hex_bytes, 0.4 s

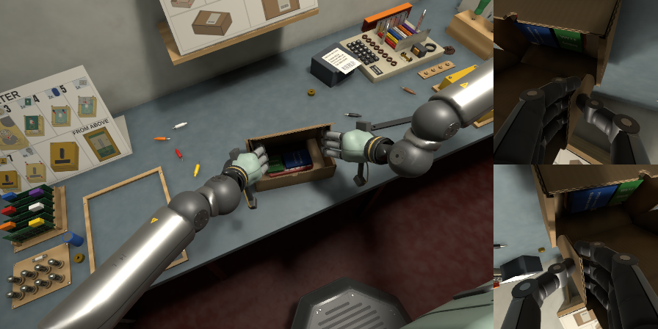R 153 629 443, -47 59 66, -88 -29 -37, 0, tips 0 -8 144, 23 8 146, 0 7 147, -23 7 146. L -47 632 405, 24 60 76, -95 30 6, 0, tips 0 9 144, 23 -3 147, 0 -7 146, -23 -5 147. Base. Camera 763, -9 85 51, 99 11 0

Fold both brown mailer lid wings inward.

8037ED7FF8057E57F7FFF8008008008008008008008008008008008008148077FC8047DE804FFF8008108088008127F08008147FC800800800800800800
